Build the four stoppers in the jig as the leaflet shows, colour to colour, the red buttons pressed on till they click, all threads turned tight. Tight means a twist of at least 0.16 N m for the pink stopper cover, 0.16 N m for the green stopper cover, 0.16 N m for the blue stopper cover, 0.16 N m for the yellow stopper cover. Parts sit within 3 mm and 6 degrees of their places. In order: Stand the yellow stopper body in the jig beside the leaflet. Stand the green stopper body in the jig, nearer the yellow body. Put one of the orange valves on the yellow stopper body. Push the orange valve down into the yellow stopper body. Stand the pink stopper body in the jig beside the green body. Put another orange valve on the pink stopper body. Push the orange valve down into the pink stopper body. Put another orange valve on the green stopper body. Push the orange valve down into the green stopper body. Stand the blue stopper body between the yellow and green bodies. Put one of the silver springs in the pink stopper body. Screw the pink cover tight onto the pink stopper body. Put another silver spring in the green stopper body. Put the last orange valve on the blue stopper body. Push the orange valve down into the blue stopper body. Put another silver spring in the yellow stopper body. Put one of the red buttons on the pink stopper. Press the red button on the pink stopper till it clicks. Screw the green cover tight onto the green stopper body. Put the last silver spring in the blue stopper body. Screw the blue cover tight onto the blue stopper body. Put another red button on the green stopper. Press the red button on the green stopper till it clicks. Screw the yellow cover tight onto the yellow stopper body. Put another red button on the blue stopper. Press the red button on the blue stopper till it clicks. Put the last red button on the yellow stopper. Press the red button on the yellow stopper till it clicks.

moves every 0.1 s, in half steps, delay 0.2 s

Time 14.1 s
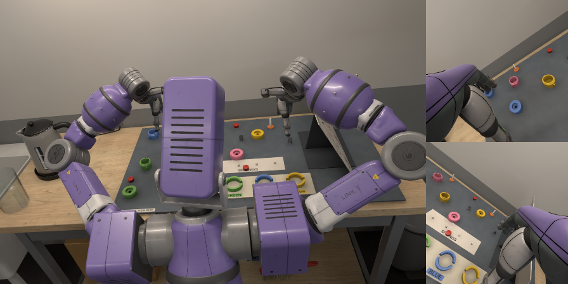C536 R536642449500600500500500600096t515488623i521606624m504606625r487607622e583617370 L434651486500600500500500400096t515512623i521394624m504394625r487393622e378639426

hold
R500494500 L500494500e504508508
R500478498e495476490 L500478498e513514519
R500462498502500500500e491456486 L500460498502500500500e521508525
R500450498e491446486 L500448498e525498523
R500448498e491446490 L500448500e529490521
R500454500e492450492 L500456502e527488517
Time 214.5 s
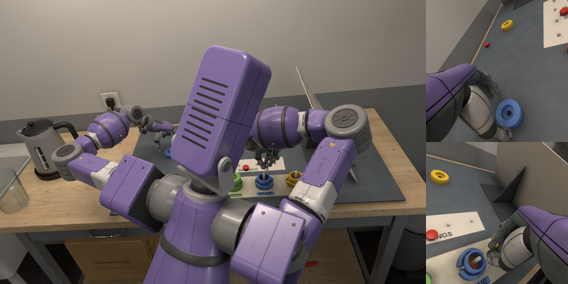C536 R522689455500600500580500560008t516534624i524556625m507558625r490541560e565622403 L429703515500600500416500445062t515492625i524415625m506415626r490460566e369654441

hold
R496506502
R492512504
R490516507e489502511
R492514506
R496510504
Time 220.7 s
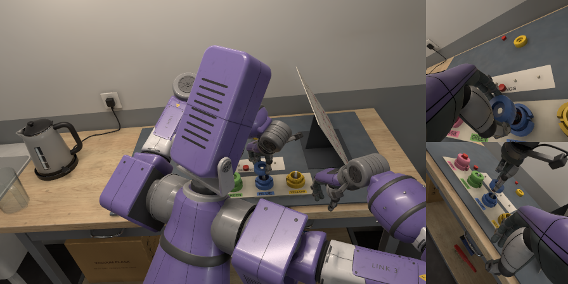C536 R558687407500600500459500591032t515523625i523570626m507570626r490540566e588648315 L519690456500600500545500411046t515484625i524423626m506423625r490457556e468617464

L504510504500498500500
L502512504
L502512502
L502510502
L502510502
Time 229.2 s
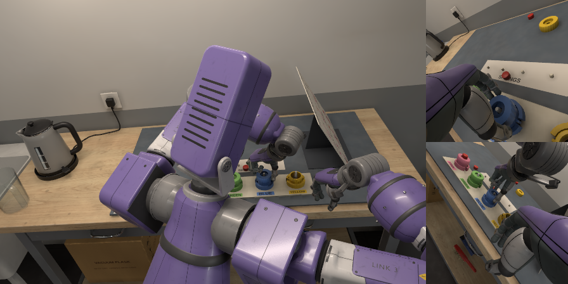C536 R558687408500600500459500591032t515523625i523570626m507570626r490540566e588648315 L521700457500600500576500435057t515490624i524417625m506417625r490460566e476626463

L500500502500512500500
L500500500500548500500t499495500i500505500m500505500e486486503
L500502500500584500500t499500500i500505500m500505500
L498502500500600500500t500497500i500502500m500502500e451474517
L498502500498602500500t500488499i499504500m500504499r500500498
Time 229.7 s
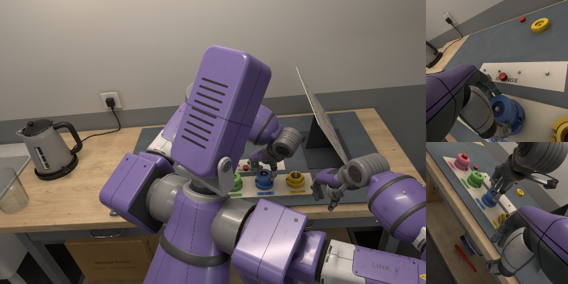C536 R558687408500600500459500591032t515523625i523570626m507570626r490540566e588648315 L521701457500600500564500423049t516486624i524422625m506421625r490460566e474624463

L500502498498600500500t501479497i499508499m500507498r500500497e429484524
L500502498500602500500t500478496i499510498m500509497r500500497
L498502500500602500500t500478496i499513498m500512497r500500497e409498525
L498500500498604500500r500500497
L498500500498602500500r500500497e397510519
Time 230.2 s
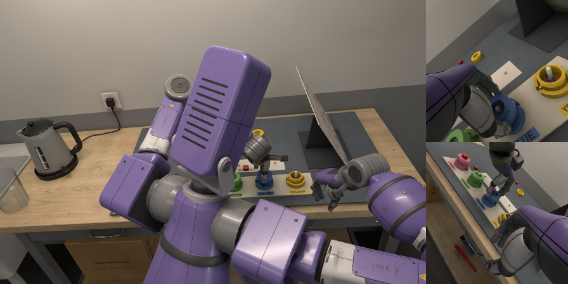C536 R558687407500600500459500591032t515523625i523570626m507570626r490540566e588648315 L521701457499600500475500403046t516484624i524422626m506422625r490460563e458620469

L498502500498600498500r500500497
L498502500498590498500e430500502
L498502500498582500500i499512498r500499498e463478490
L500502500498572502500
L500502502498562500500
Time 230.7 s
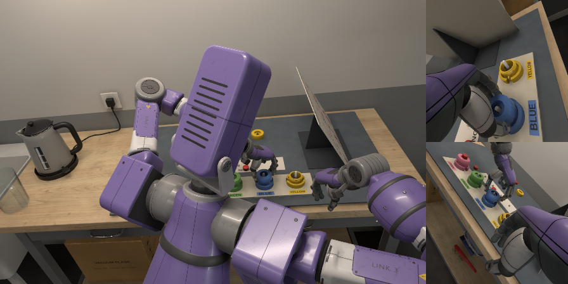C536 R558687408500600500459500591032t515523625i523570626m507570626r490540566e588648315 L520701456500600500407500464046t516484625i524423626m506423625r490460559e434621473

L500500502500552498500r500499499e488522509
L500500502500548500500e477566525
L500502502500556502500e480594531
L500502502500570500500r500499499e490614531
L500502502500580500500
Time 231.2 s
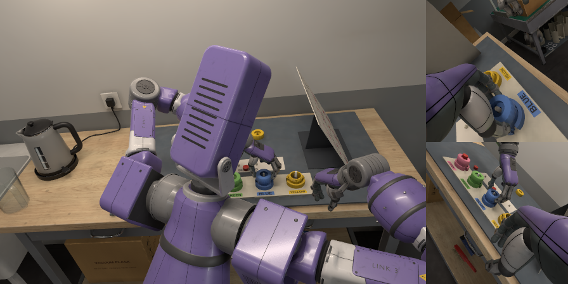C536 R558687407500600500459500591032t515523625i523570626m507570626r490540566e588648315 L520701456500600501402500519046t515484625i524423625m506423625r490458557e430623473

L500502502500588500500
L500502500500598500500
L500502502500604500500e582528500
L500502502500604500500
L502502500502604500500
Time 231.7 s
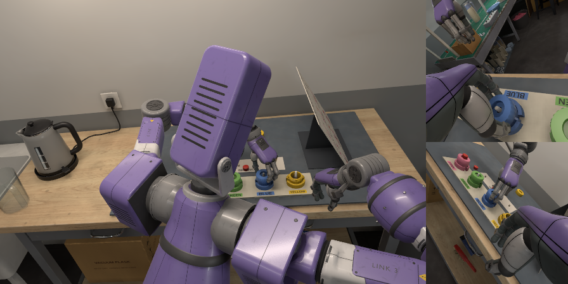C536 R558687407500600500459500591032t515523625i523570626m507570626r490540566e588648315 L520701457500600500443500582046t515484625i524423625m506423625r490457556e437645478

L502502500502602502500e595498479
L500502500502602502500e593486475
L500502500502602500500
L500500500502604500500e571490470
L502500500504604500500t501481496i499510498m500509498e562470469
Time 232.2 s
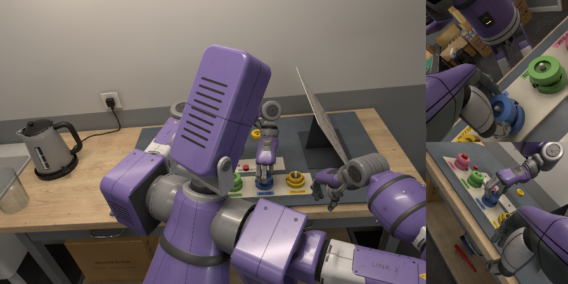C536 R558687408500600500459500591032t515523625i523570626m507570626r490540566e588648315 L521701457501600499536501593046t516484625i524423625m506423625r490457556e461646474

L502502500504602500500t500492499i499504499m500504499e549466471
L500502500504602502500t500501500i500499500m500499500e537474476
L500500502504566502500i500499500
L500500502502520500500t499501500i500498500m500498500
L500500502502466500500t499501500i500498500m500498500
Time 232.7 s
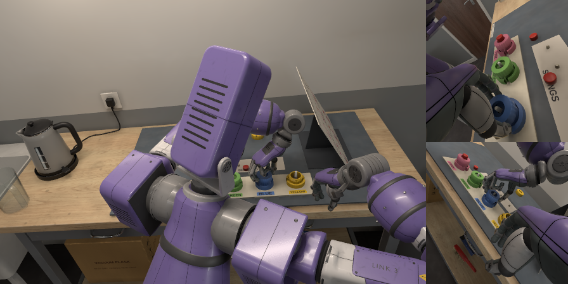C536 R558687407500600500459500591032t515523625i523570626m507570626r490540566e588648315 L521701456500600499597500525048t517486625i524423625m506423625r490457556e476641467

L498500502502422500500t499504500i500496500m500495500e479506513
L498500502502404500500r500502505
L500500502500398500500t499502500m500498500r500501505e451506525
L500500502500398500500r500501505
L498500502500396500500r500501505e425500530
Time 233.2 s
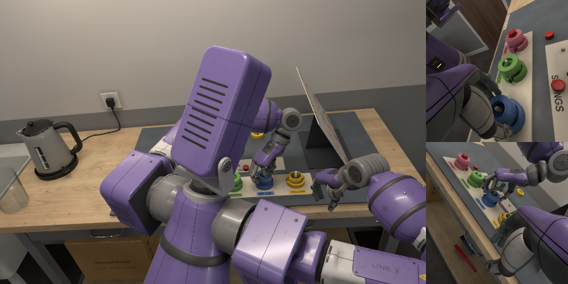C536 R558687407500600500459500591032t515523625i523570626m507570626r490540566e588648315 L521701457500600500581500558056t516489625i524418625m506418625r490458557e472642469

L498500500500398498500t500499500r500501505
L498500500500396498500e407492525
L498500500500398498500
L500500502500398498500e406482511
L500500500500398498500
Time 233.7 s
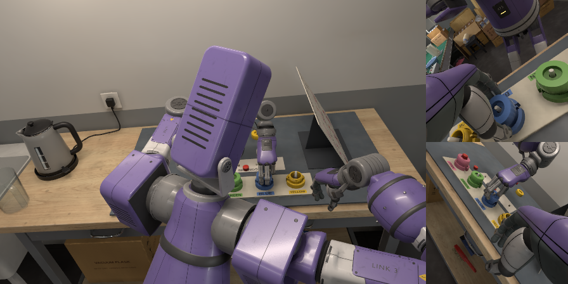C536 R558687408500600500459500591032t515523625i523570626m507570626r490540566e588648315 L521701457500600500498500600057t515489625i524418625m506417625r490460565e453642476

Re500500502 L498500500500398500500e424458496
L498500498500410498500
L500498498500422498500
L500498498500426498500e491416474
L500500500500436500500
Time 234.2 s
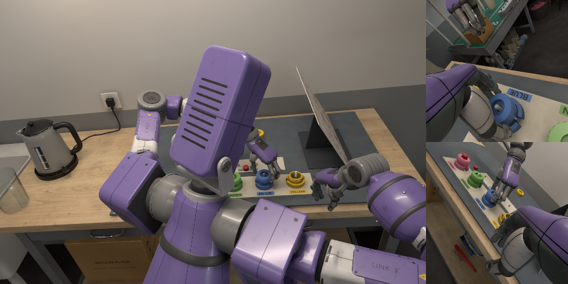C536 R558687407500600500459500591032t515523625i523570626m507570626r490540566e588648315 L520701457499600501418499558057t515489625i524418625m506417625r490460566e432633477

L500498498500446500500e522420469
L500500498500452500500e515456481
L498500498498452500500e498502500
L500502498498440500500e487554523
L502500502500420500500e500572530
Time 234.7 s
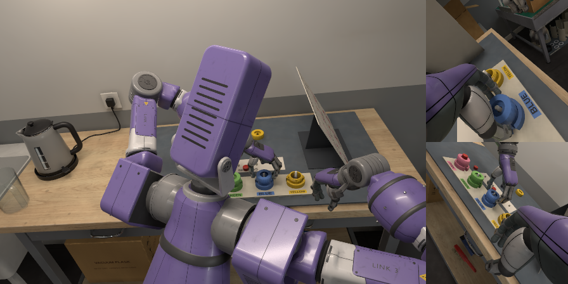C536 R558687407500600500459500591032t515523625i523570626m507570626r490540566e588647315 L520701457499600501400499504057t515489625i524418625m506417625r490460566e434614470

L502498504502406498500
L502498502502398498500
L504498500500400500500e596494489
L502500500500396500500
L500500500502396502500e605492477
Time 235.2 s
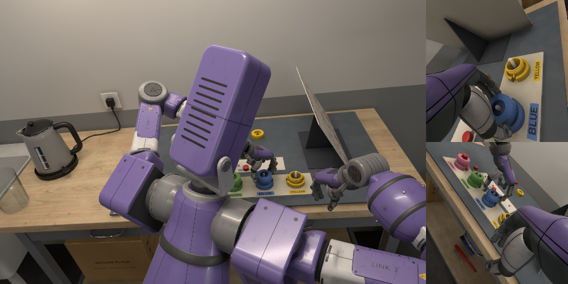C536 R558687408500600500459500591032t515523625i523570626m507570626r490540566e588647315 L520701457500600500418500443057t515489625i524418625m506417625r490460566e439625475

L500502498500396502500e603494469
L502502498500398502500e588494467
L500500498500398502500
L500500500500398502500
L500502500500396502500e553516477
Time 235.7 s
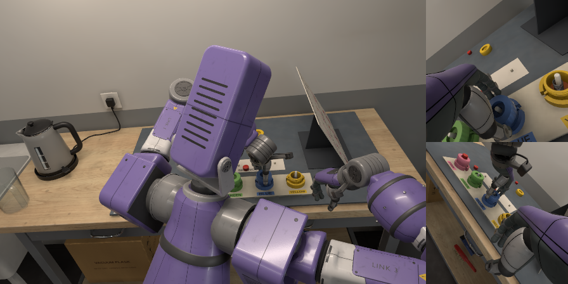C536 R558687407500600500459500591032t515523625i523570626m507570626r490540566e588648315 L521701457501600500501500400057t515489625i524418625m506417625r490460566e465624468

L500500500500418500500e539496476
L502498498500460500500
hold
hold
hold
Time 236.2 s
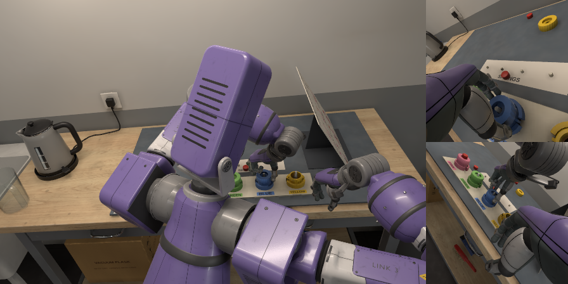C536 R558687407500600500459500591032t515523625i523570626m507570626r490540566e588648315 L521701456500600500576500435057t515489625i524418625m506417625r490460566e476626463

L500502502500504500500t500495500i500505500m500505500
L500502502500514500500t500490500
L500502500500548500500t500496500i500505500m500505500e484482503
L500502500500584500500t500501500i500501500m501500500
L498500500500600500500t500493499i499504500m500504499r500500499
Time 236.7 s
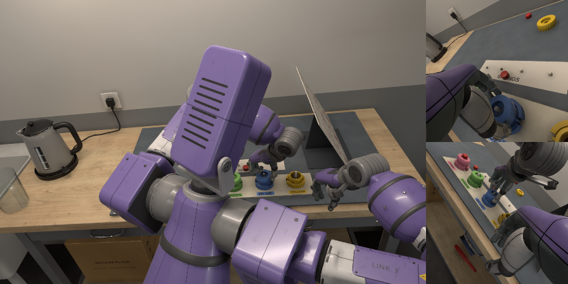C536 R558687407500600500459500591032t515523625i523570626m507570626r490540566e588648315 L521701457500600500573500432049t515485625i524421625m506421625r490460566e476626463

L498500500500600498500t500483497i499507499m500507498r500500497e439480521
L500500500500602498500t500477495i499510498m500510497
L500500500500604500500m500510498r500500497e417486524
L498500500500602500500t501478496i499512499m500511498r500500497
L498500502500602500500e401504523
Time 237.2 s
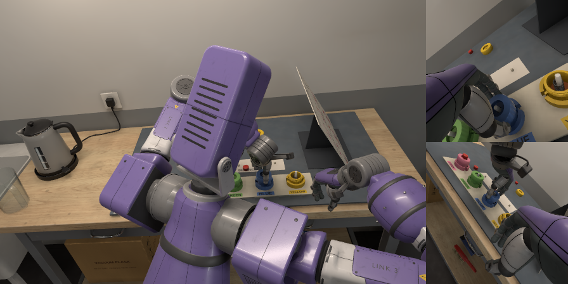C536 R558687407500600500459500591032t515523625i523570626m507570626r490540566e588648315 L521702457500600500493500400046t516483624i524422625m506422625r490460563e462620468

L498500502500602500500r500500497
L500502500498600500500e408506511
L500502502498590500500m500512497r500499497
L498502502498580500500e462484492
L498502500498572500500
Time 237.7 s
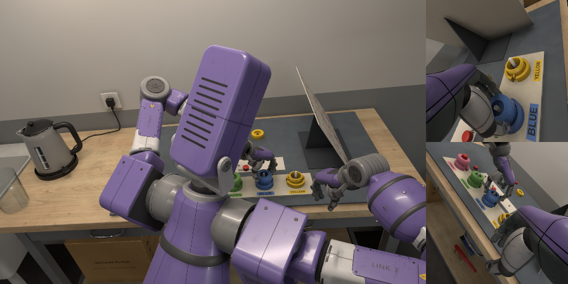C536 R558687408500600500459500591032t515523625i523570626m507570626r490540566e588648315 L520702456499600501419500441046t516483624i524422626m506422625r490459559e437621473

L500502502500560500500i498512498r500499499e496486494
L500500504500552500500e489526511
L500500502500552500500e477566525
L500502502500556500500e479592529
L500502502500568500500e493606528
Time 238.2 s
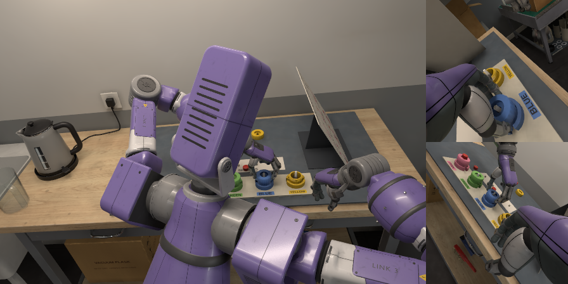C536 R558687407500600500459500591032t515523625i523570626m507570626r490540566e588648315 L520702457500600500401500511046t516483624i524423626m506422625r490458557e431620472

L500502502500580500500
L500502502500590500500
L500502502500598500500e570540506
L500502500500604500500
L502500500502604500500e596516493
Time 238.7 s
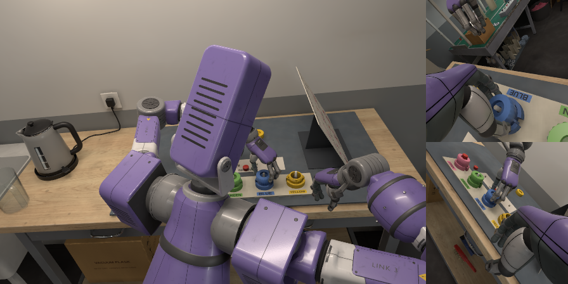C536 R558687407500600500459500591032t515523625i523570626m507570626r490540566e588647315 L520702457500600500428500570046t516483625i524423626m506422625r490458557e433642478

L502500500502604500500
L502502500502602500500t499478495m500511497r500499499e597498479
L502502500504602502500e593488473
L500500500504602502500e585484470
L500500500504604500500
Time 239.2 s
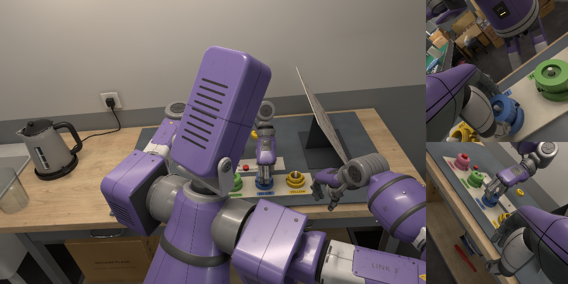C536 R558687408500600500459500591032t515523625i523570626m507570626r490540566e588648315 L521702457501600498517501598046t516483625i524423626m506423625r490457556e457647476

L502502500504606500500t500481496i499509498m500509498e562480469
L502502500504604502500t500492499i500504499m500504499
L502500500504602500500t500501500i500499500m500499500e539460474
L500500502504566500500
L500498502504520502500t499501500i500498500m500498500e508480492
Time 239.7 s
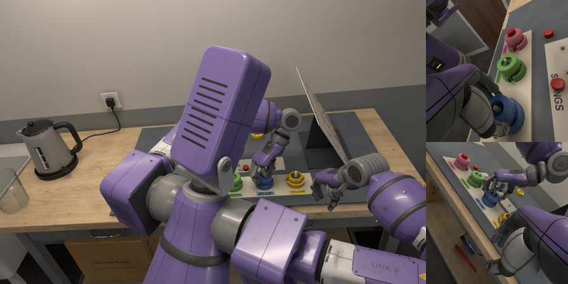C536 R558687408500600500459500591032t515523625i523570626m507570626r490540566e588647315 L521702457500600499591500541046t515484624i524423625m506423625r490457556e474643468

L500498502502468500500t499501500i500498500m500498500
L500500502502428500500t499504500i500496500m500495500r500500501e483506511
L500500502500406500500r500502505
L500500502500404500500t500502500m500498500r500501505e457504522
L498502502500404500500r500501505
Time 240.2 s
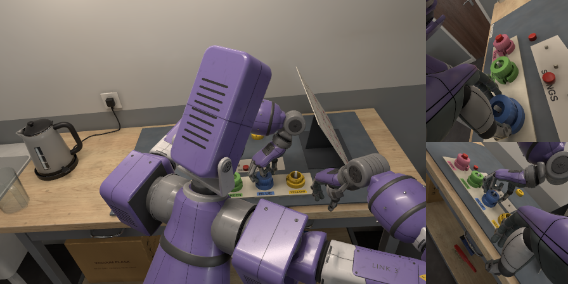C536 R558687407500600500459500591032t515523625i523570626m507570626r490540566e588648315 L521702457500600500591500540053t515488625i524419625m506419625r490457556e475640467

L500500502500402500500r500501505
L498500500500402500500r500501504
L498498500500404498500r500501503
L498500500500402498500e413488521
L500500500500402500500
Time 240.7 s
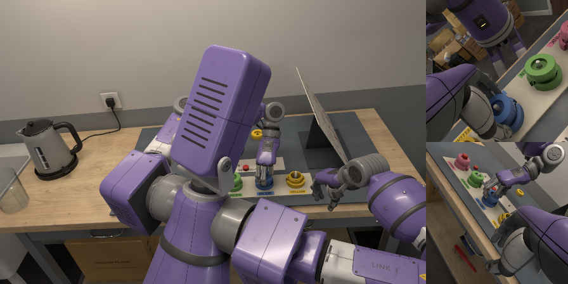C536 R558687408500600500459500591032t515523625i523570626m507570626r490540566e588647315 L521702457499600500524500597057t515490624i524418625m506417625r490459564e460642474

L500500500500404500500r500500501
L498500500500406498500e420470502
L498498498500436498500
L500498498500474498500
hold
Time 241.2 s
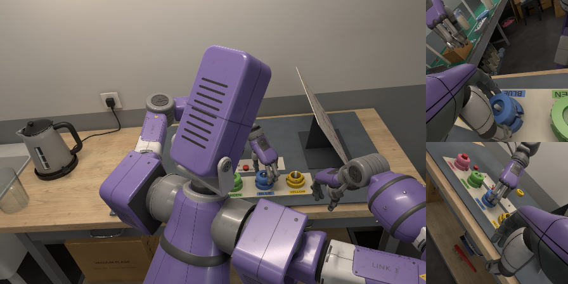C536 R558687408500600500459500591032t515523625i523570626m507570626r490540566e588647315 L521702457499600500438499578057t515490625i524418625m506417625r490460566e437637477

hold
L500498500500504500500t500498500i500502500m501501500
L498500500500510500500t500493500i500507500m501507500
L500502500500520500500t500488500i500511500m500512500
L500504500500530500500t500493500i499503500m500503500r500500499
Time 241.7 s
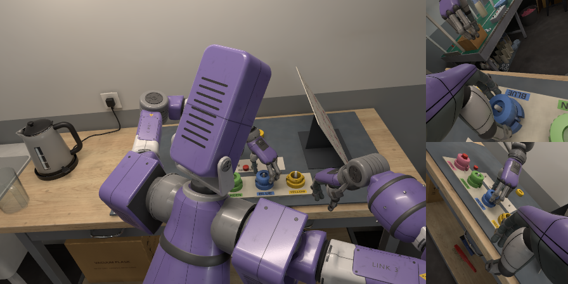C536 R558687408500600500459500591032t515523625i523570626m507570626r490540566e588647315 L521702457500600500430500571057t515489625i524418625m506417625r490460566e435635477

L500504500500536500500t501484497i499507499m500504498r500500497
L500504502500538500500t500473494i499512498m500509497e530510500
L500502500500538500500t499472493i499514497m500511497r500500497
L500502500500538500500t498471493i498517497m500514497r500500497
L500502500500538500500i498517497r500500497
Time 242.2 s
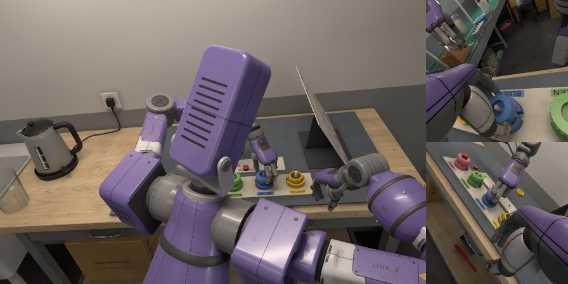C536 R558687408500600500459500591032t515523625i523570626m507570626r490540566e588647315 L520702457500600500452500587047t518483624i524421626m506422625r490460564e440639478

L500502500500536500500t497472493r500500497
L500502500500526500500r500500497
L500502500500518500500
L500502500502514502500t495471492i499516497r500499498e518496497
L500502500502514502500
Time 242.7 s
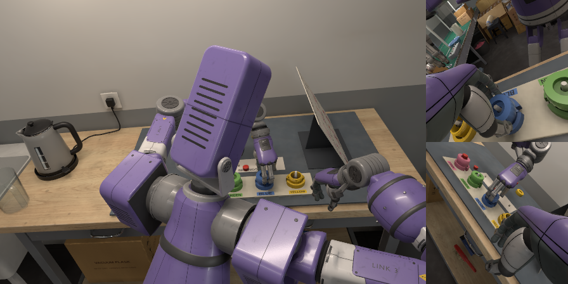C536 R558687407500600500459500591032t515523625i523570626m507570626r490540566e588648315 L520702457501600499480501598045t519483624i524423625m505423625r490459559e448642477

L500502500500514500500
L500502500500514500500t494471492r500499499
L498502500500514500500
L498500500500498500500
hold
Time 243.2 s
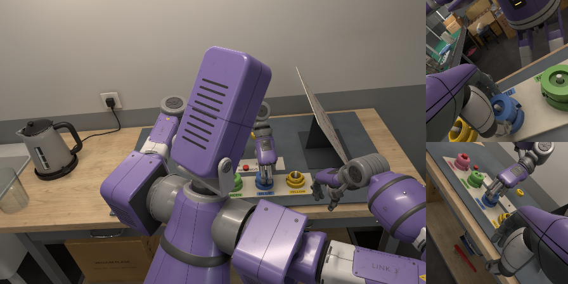C536 R558687408500600500459500591032t515523625i523570626m507570626r490540566e588648315 L521702457500600500492500600045t518483624i524422625m505424625r490458557e451642477

L498500500500498500500
hold
hold
L498500500500484500500
L498500498500470500500t496478495i499512498m501509497r500499499
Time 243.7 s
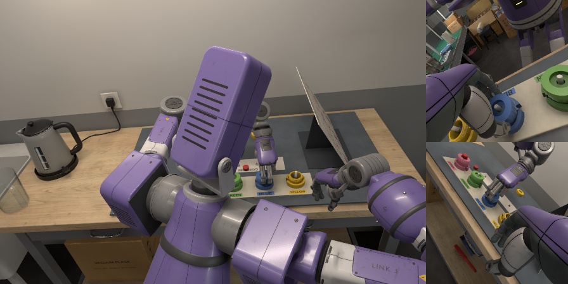C536 R558687407500600500459500591032t515523625i523570626m507570626r490540566e588648315 L521702457500600500490500599045t516483624i524423625m505424625r490458556e450642477

L498498498500476500500t500493499i499504499m500503499r500499500
Lt504501500i499499500m499500500r500501500
Lt505501500i499498500m499500500r500501501
R498498502 Lt503501500i500498500m500499500
R485488513 Lt501502500i500498500m500498500
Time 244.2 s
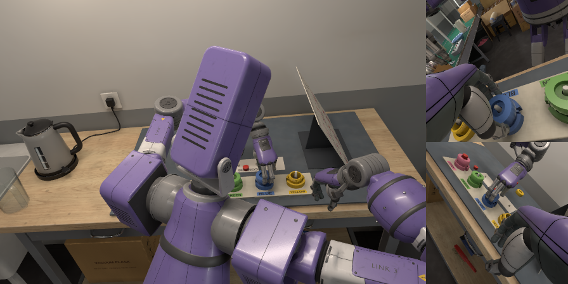C536 R558687407500600500459500591032t515523625i523570626m507570626r490540566e588648315 L520702457500600500474500597048t513485624i524422625m505422625r490457556e446642477

R469480524 L500496500t501505500i500496500m500495500r500500501
R454482538 L500478500t500504500m501496500r500501505e500482498
R439490551 L498456504m501497500r500501505e496470496
R423498562 L491444518500492500500t499503500i499498500m501497500r500501506
R416502570 L482444539500480500500r500501505
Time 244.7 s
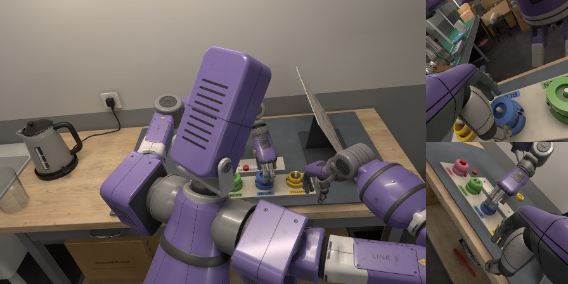C536 R550684414500600500459500591032t515523625i523570626m507570626r490540566e591645323 L520698457500600500475500597058t516490624i524417625m506418625r490459560e446640477

R406506577e505466638 L467456564500466500500t500501500
R404508579e488466647 L458466584500456500500
R404510579e475474643 L451478595500450500500
R406512577e463482636 L451484597500448500500
R408514577e453492629 L451490597500446500500
